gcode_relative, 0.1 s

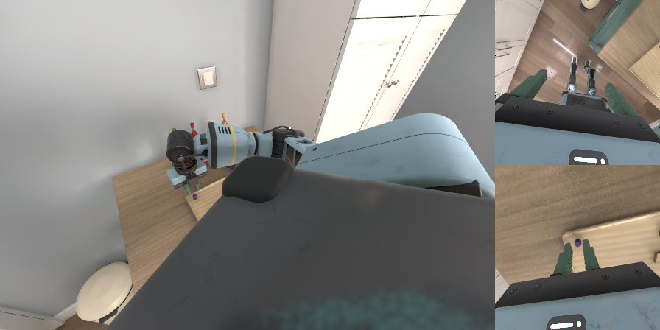R 466 -324 938, 13 -6 -99, -41 -91 0, 21. L 341 132 1274, 0 0 -100, 0 -100 0, 110. Base. Head -60 42. Camera 92 -72 1420, 37 -64 -67, -87 -50 0

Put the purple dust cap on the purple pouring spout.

T1 G91 G1 X-0.6 Y0.9 Z-6.1
